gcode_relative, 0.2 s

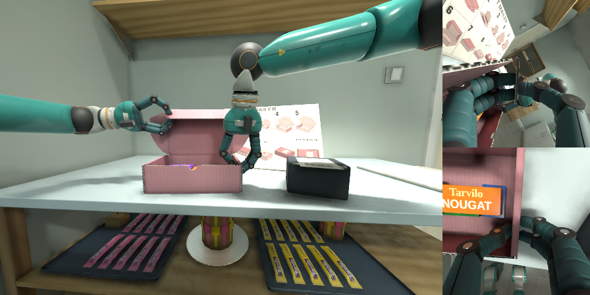R 549 -110 860, 24 0 -97, 0 -100 0, 4, tips 0 -11 144, 12 11 145, -12 9 145. L 650 69 999, 11 -99 9, -53 2 85, 0, tips 0 8 129, 12 -6 130, -12 -7 130. Base. Head -8 6. Camera 183 -13 947, 99 -14 -10, -14 -99 0

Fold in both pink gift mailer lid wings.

T1 G91 G1 X0.0 Y0.0 Z0.0 A0.0 B0.0 C0.0 S0.0
T2 G91 G1 X-0.6 Y0.3 Z0.1 A-0.2 B1.2 C0.0 S0.0
